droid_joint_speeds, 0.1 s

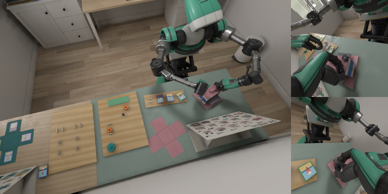R joints 108 35 -76 70 127 -107 -83, 518 -134 153, 0 0 -100, -66 75 1, 17, tips 15 30 124, 24 62 125, 6 63 125, -11 43 56, -22 42 51. L joints 108 29 -82 69 127 -92 -73, 540 64 122, 0 0 -100, 48 88 0, 19, tips 17 -30 124, 24 -63 125, 6 -64 125, -10 -43 56, -22 -42 51. Torso joints 171. Base. Camera 887 -567 1021, -43 8 -90, 25 97 -4

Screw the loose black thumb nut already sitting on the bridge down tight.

[0.00, 0.00, 0.00, -0.02, 0.00, -0.01, -0.01, 0.98, 0.000, 0.000, 0.000, 0.000, 0.000, 0.000, 0.000, 0.000, 0.000, 0.000, 0.000, 0.000, 0.000, 0.000, 0.000, 0.00, -0.02, 0.00, -0.02, 0.00, -0.01, 0.00, 0.78, 0.000, 0.000, 0.000, 0.000, 0.000, 0.000, 0.000, -0.011, 0.001, 0.000, 0.000, 0.000, 0.000, 0.000, 0.000, 0.000, 0.000, 0.000, 0.00]
